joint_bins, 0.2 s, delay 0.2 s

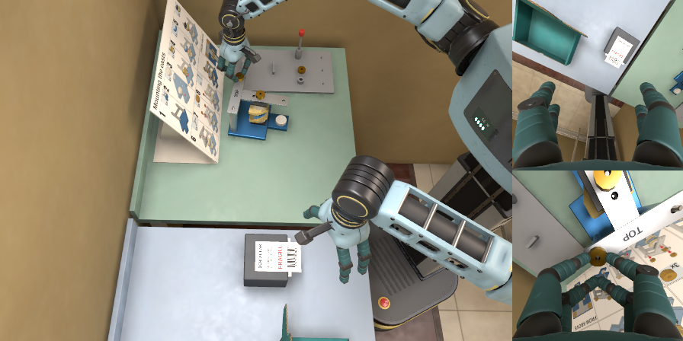R joints -59 132 -10 63 -16 48 121, 438 -596 143, 0 0 -100, 92 39 0, 18, tips 19 -17 130, 19 18 131, -19 5 126, -19 -5 126. L joints 109 13 -94 70 -73 96 -33, 520 32 385, 0 0 -100, 0 -100 0, 112, tips 19 66 131, 19 -66 131, -19 -66 131, -19 66 131. Torso joints 852. Camera 774 197 1139, -22 -42 -88, -90 43 2

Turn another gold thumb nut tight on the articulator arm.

128 130 124 129 135 127 147 8 128 128 128 128 128 128 128 128 128 128 128 128 128 128 128 128 128 128 128 255 128 128 128 128 128 128 128 128 128 128 128 128 128
